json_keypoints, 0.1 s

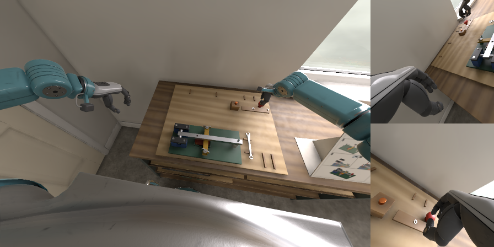R 643 -312 94, -1 0 -100, 97 -24 -1, 4, tips 17 33 106, 18 61 108, 6 43 74. L 411 320 199, 0 0 -100, -94 34 0, 33, tips 15 -23 124, 23 -70 126, 7 -71 126. Base. Camera 130 11 587, 53 9 -85, 17 -99 0
{"right": {"points": [644.2, -312.5, 214.1, 631.5, -309.3, 94.2, 655.1, -315.2, 94.0], "thumb": [17.5, 32.8, 106.5], "index": [18.0, 61.2, 107.9], "middle": [6.3, 43.2, 73.8]}, "left": {"points": [410.6, 320.3, 319.4, 386.0, 329.4, 199.3, 436.1, 311.3, 199.5], "thumb": [15.1, -22.6, 124.4], "index": [23.5, -70.4, 125.7], "middle": [6.7, -71.3, 125.7]}, "base": [0.0, 0.0, 0.000]}

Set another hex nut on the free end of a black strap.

{"right": {"points": [649.0, -320.0, 190.1, 636.9, -317.4, 70.1, 660.8, -323.7, 70.1], "thumb": [16.9, 32.1, 106.6], "index": [18.0, 60.8, 107.8], "middle": [6.2, 43.2, 74.0]}, "left": {"points": [410.7, 320.6, 319.2, 386.1, 329.6, 199.1, 436.0, 311.6, 199.2], "thumb": [15.0, -22.3, 124.4], "index": [23.4, -70.4, 125.7], "middle": [6.6, -71.5, 125.7]}, "base": [0.0, 0.2, 0.000]}
